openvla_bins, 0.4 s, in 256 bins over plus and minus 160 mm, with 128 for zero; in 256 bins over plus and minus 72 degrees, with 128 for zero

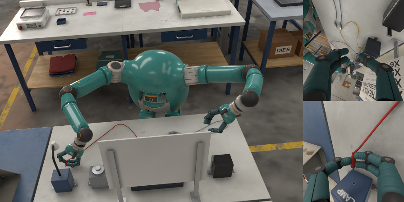R -437 320 1482, -53 68 51, 85 37 39, 4, tips 0 -12 128, 12 9 130, -12 9 130. L 270 115 1344, -59 53 61, 22 83 -51, 24, tips 0 21 145, 12 -20 146, -12 -20 146. Base. Camera 1207, -5 -77 -64

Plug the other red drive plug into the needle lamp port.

128 139 113 133 125 124 0 128 128 128 128 128 128 128 128 128 128 128 128 128 128 128 49 128 128 128 128 128 128 128 128 128 128 128 128
